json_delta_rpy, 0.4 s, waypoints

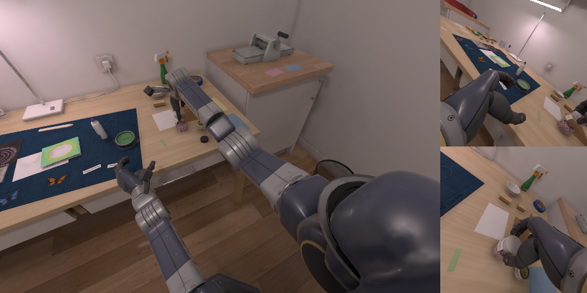R 771 -171 96, 3 2 -100, 99 -16 3, 53, tips 15 12 124, 23 80 125, 6 81 125, -10 41 66, -21 39 60. L 576 34 80, 85 -42 -31, -48 -87 -14, 72, tips 15 -3 124, 24 -90 125, 7 -90 125, -10 -40 66, -22 -39 59. Camera 105 -38 566, 61 -32 -72, -46 -89 0

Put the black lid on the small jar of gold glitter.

{"right": {"position": {"x": -30.4, "y": -14.3, "z": 25.3}, "rotation": {"roll": -2.0, "pitch": -3.3, "yaw": 8.6}, "grip": 0.56, "thumb": {"thumb_x": 0.4, "thumb_y": 0.2, "thumb_z": 0.2}, "index": {"index_x": 0.0, "index_y": 0.3, "index_z": 0.0}, "middle": {"middle_x": 0.0, "middle_y": -0.3, "middle_z": 0.6}, "ring": {"ring_x": 0.0, "ring_y": 0.0, "ring_z": 0.1}, "little": {"little_x": 0.2, "little_y": 0.0, "little_z": 0.1}}, "left": {"position": {"x": 15.2, "y": -15.8, "z": -1.0}, "rotation": {"roll": 0.2, "pitch": 1.9, "yaw": -13.5}, "thumb": {"thumb_x": 0.0, "thumb_y": 0.5, "thumb_z": 0.1}, "index": {"index_x": 0.0, "index_y": 0.1, "index_z": 0.0}, "middle": {"middle_x": 0.0, "middle_y": 0.1, "middle_z": -0.2}, "ring": {"ring_x": 0.0, "ring_y": 0.0, "ring_z": -0.4}, "little": {"little_x": 0.2, "little_y": 0.1, "little_z": -0.1}}}
